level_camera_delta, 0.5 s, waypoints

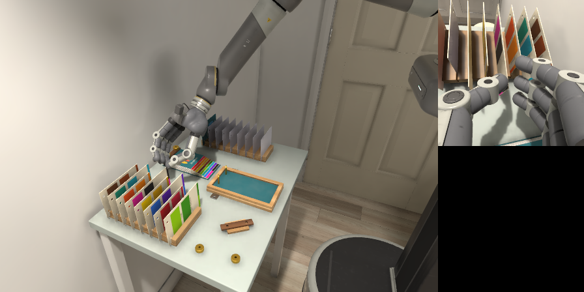R -157 477 691, -53 68 -50, -79 -17 59, 7, tips 0 -16 176, 30 14 178, 0 14 178, -30 14 178. Base. Camera 599, 0 53 85, 100 1 0

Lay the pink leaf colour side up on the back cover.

R502520498500500500501t500500500i500500500m500500500r500500500 B500500500
